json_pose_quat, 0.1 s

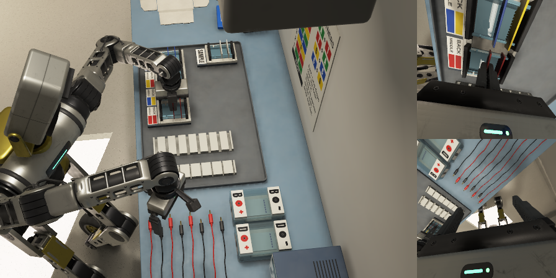R 489 -45 332, 0 0 -100, 0 -100 0, 110. L 240 440 58, 0 0 -100, 86 51 0, 3. Base. Camera 834 -560 1559, -23 51 -83, 91 42 0
{"right": {"position": [0.489, -0.045, 0.332], "rotation": [0.000, -1.000, 0.000, 0.000], "gripper": 0.110}, "left": {"position": [0.240, 0.440, 0.058], "rotation": [0.001, 0.494, 0.869, 0.001], "gripper": 0.003}, "base": [0.000, 0.000, 0.000]}

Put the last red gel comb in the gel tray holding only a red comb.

{"left": {"gripper": 0.017}}
